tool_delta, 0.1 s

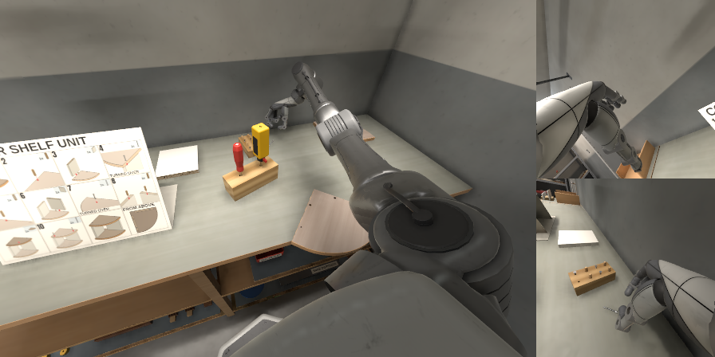R 34 444 759, -19 91 -36, -89 0 46, 10, tips 17 32 122, 18 71 123, 6 47 80, -11 43 71. L -735 121 144, -64 65 40, 39 73 -56, 104, tips 9 10 133, 25 -112 135, 7 -113 135, -11 -113 131. Base. Head -33 45. Camera 513, 0 72 70, 100 0 0

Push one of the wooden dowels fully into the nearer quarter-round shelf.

R500501507500500500499t500500500i500499500m500500500r500500500 L500500500500500500500t500500500m500500500 B500500500
